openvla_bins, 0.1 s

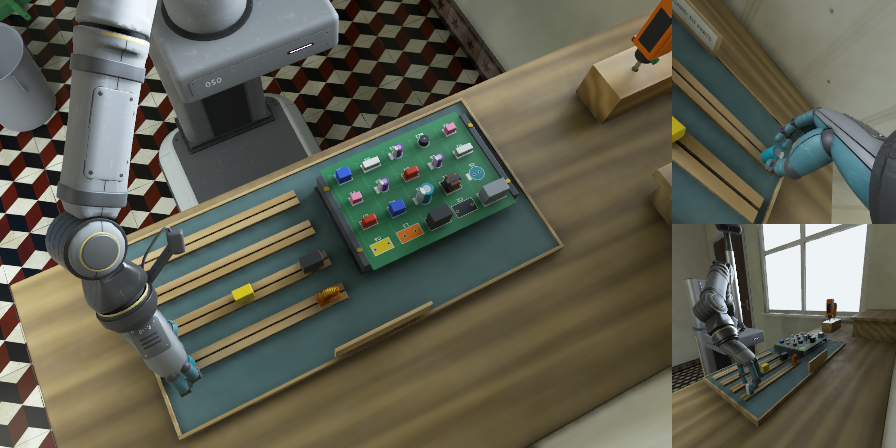R -193 172 731, 0 38 93, 46 82 -33, 24, tips 12 21 105, 20 58 105, 5 57 105. Base. Camera 796, 1 -38 -92

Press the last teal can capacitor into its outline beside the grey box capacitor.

128 128 129 128 128 128 43 128 128 128 128 128 128 128 128 128 128 128 128
